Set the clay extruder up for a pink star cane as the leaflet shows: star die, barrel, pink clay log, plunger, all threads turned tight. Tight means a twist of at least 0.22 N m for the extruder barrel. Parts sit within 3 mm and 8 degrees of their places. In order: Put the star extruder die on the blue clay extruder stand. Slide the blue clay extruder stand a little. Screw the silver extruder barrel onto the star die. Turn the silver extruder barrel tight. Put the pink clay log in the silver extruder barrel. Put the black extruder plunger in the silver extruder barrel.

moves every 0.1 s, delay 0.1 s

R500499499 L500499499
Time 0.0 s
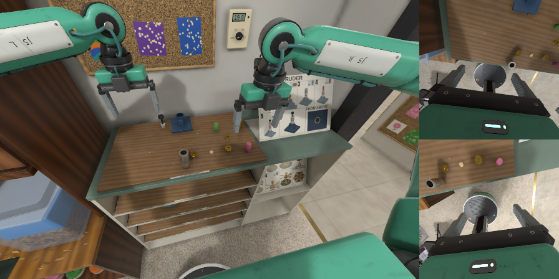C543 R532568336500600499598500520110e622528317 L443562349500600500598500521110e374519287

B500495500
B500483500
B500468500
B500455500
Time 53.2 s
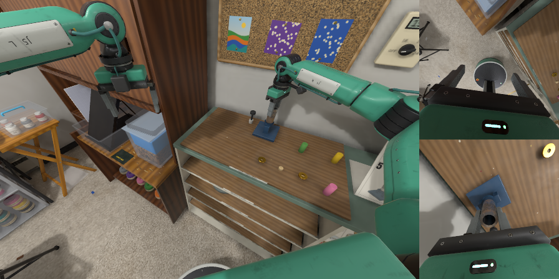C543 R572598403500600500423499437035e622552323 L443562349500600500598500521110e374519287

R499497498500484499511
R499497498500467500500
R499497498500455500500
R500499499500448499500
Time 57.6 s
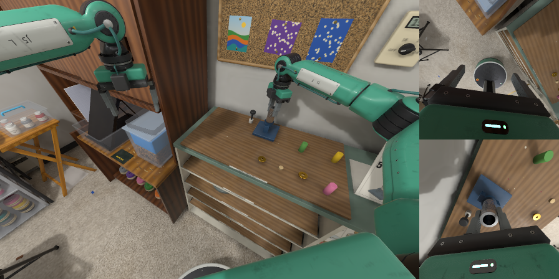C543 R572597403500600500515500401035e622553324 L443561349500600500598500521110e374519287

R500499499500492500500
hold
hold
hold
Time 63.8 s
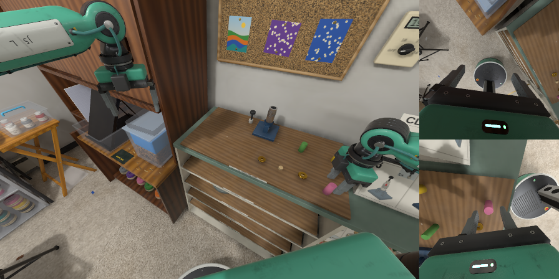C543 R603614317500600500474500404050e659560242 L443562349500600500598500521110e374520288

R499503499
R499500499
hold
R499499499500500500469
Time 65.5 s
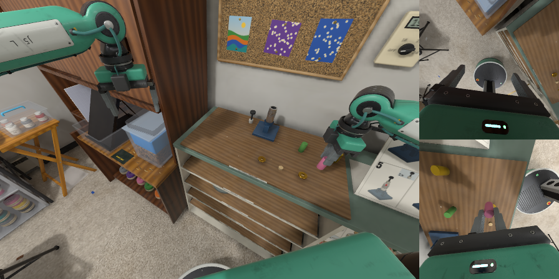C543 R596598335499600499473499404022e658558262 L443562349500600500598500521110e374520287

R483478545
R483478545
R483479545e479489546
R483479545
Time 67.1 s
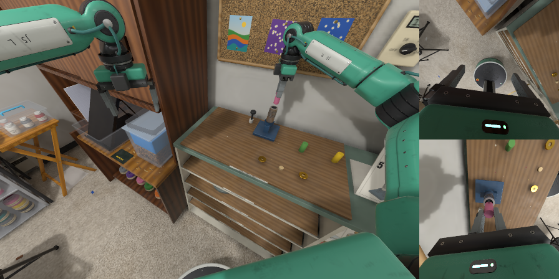C543 R572575403499600499473499404022e618544324 L443561349500600500598500521110e374519287

hold
hold
hold
R498504498
R497508498
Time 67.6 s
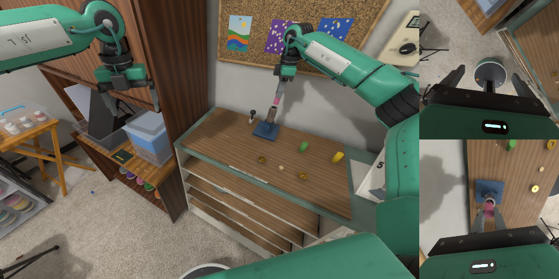C543 R572575403499600500473499404022e619545324 L443561349500600500598500521110e374519287

R498508498
R498506498
R499504498
hold
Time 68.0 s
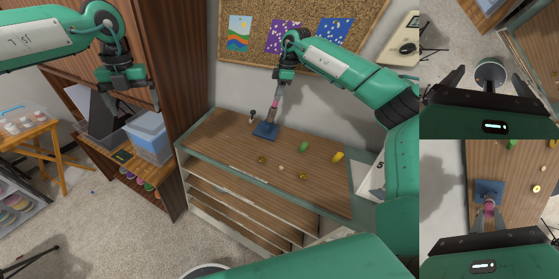C543 R572579403499600500473499404022e619546324 L443561349500600500598500521110e374519287

hold
R499499499
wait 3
R500499498
R501499497
R501500497
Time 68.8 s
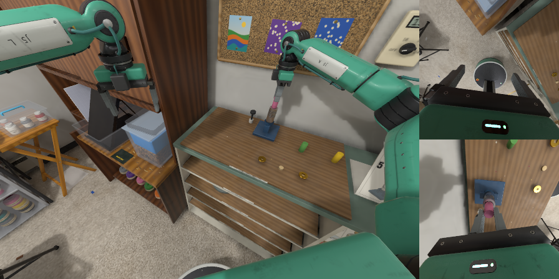C543 R572579403499600500473499404022e619547324 L443561349500600500598500521110e374519287

R500501498
R500503499
R500505498
R500497498
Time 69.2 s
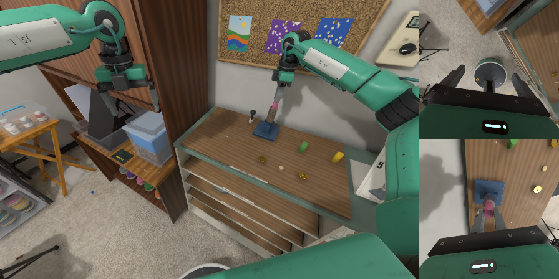C543 R572580403499600500473500404022e620547324 L443561349500600500598500521110e374519287

hold
hold
hold
hold
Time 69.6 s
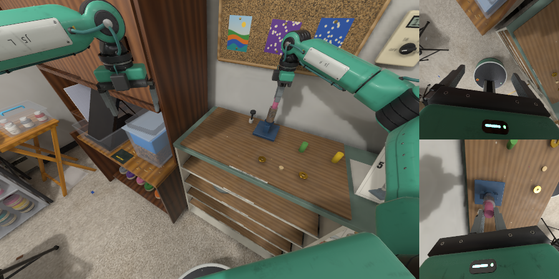C543 R572580402499600500473500404022e620547324 L443561349500600500598500521110e374519287

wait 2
R500498498
hold
R501498498
hold
R501499498
R500500498
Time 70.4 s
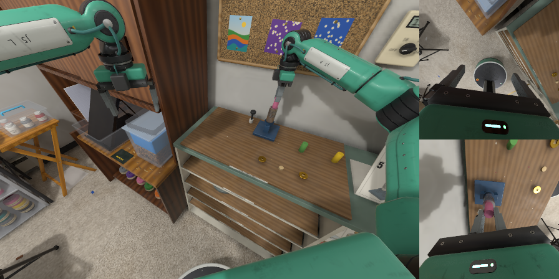C543 R573579402499600500473500404022e620547324 L443561349500600500598500521110e374519287

R499501499
R499502499
R499499499
hold
hold
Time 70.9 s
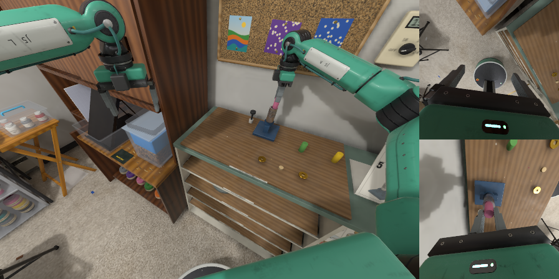C543 R573579402500600500473500404022e620547324 L443561349500600500598500521110e374519287

hold
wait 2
R499494499
R499489499
R499487498
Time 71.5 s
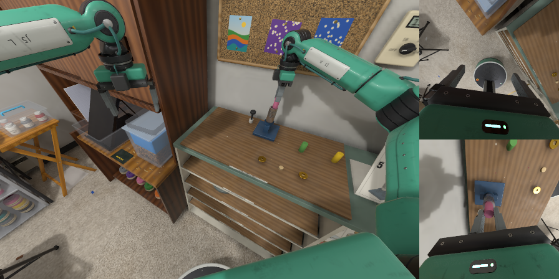C543 R573579402500600499473499404022e620546324 L443561349500600500598500521110e374519287

R499489498
hold
hold
hold
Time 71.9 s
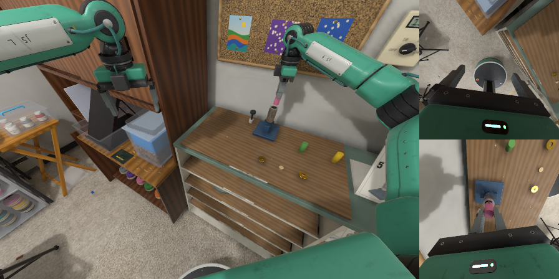C543 R573575402499600500473500404022e619545324 L443561349500600500598500521110e374519287

R499504499
R499508499
R499509500
R499507500
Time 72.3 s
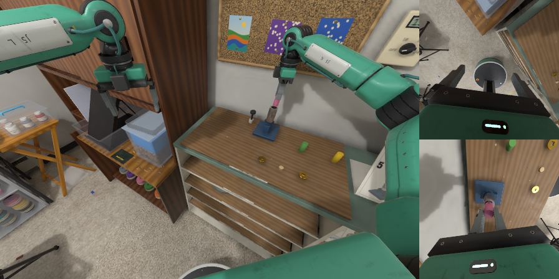C543 R572577402499600500473499404022e619546324 L443561349500600500598500521110e374519287

R499504499
R499502498
hold
hold
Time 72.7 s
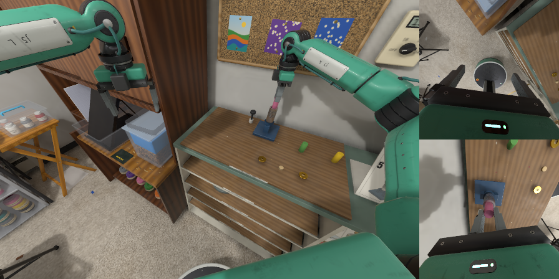C543 R572580403499600500473500404022e620547324 L443561349500600500598500521110e374519287

hold
hold
R501499498
R502500497
R501501497
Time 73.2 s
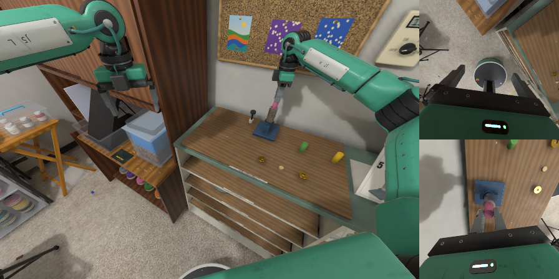C543 R573580403499600500473500404022e620547324 L443561349500600500598500521110e374519287

R500503498
R500504498
R500505498
R500505498
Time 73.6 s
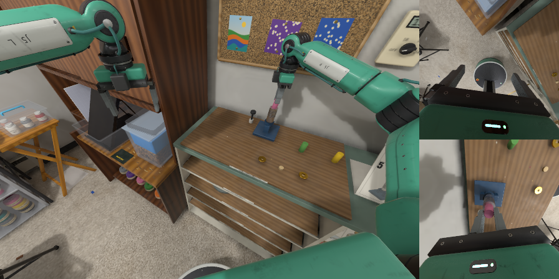C543 R573582402499600500473500404022e621548323 L443561349500600500598500521110e374519287

R500505498
R500505498
R500497498
hold
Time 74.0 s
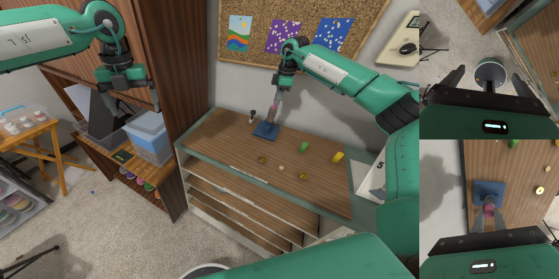C543 R573584402499600500473500404022e621549323 L443561349500600500598500521110e374519287

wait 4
R500499498
R500501498
R500504498
R500505498
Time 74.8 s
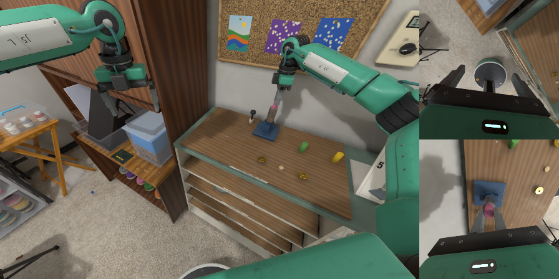C543 R573583402499600500473500404022e621549323 L443561349500600500598500521110e374519287

R500505498500500499500
R500505498
R500506498
R501506498
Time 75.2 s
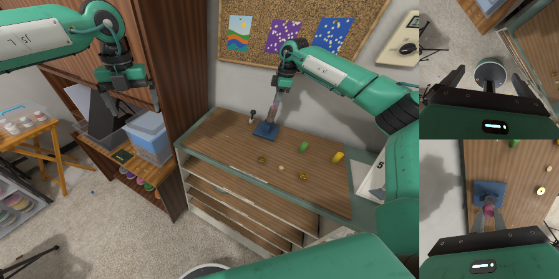C543 R573585402499600500473500404022e621550323 L443561349500600500598500521110e374519287

R501507498
R500499499500500500500
R501496498
hold
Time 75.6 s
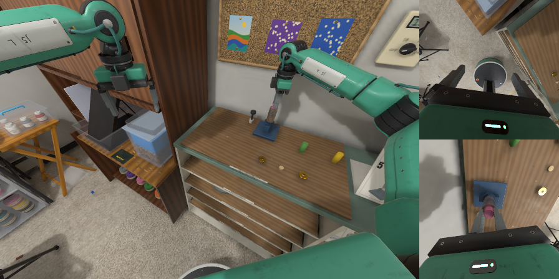C543 R572587402500600500473500404022e621550323 L443561349500600500598500521110e374519287

hold
R500498498
hold
R501498498499500499511
hold
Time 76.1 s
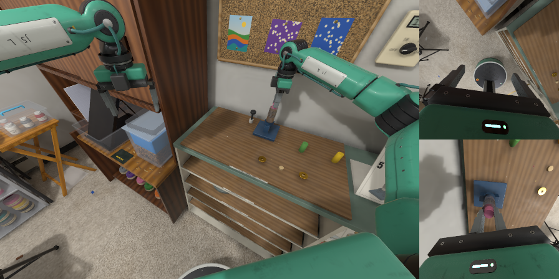C543 R572586402499600501473500404022e621550323 L443561348500600500598500521110e374519287

R500499498500500500500
hold
R499499499
hold
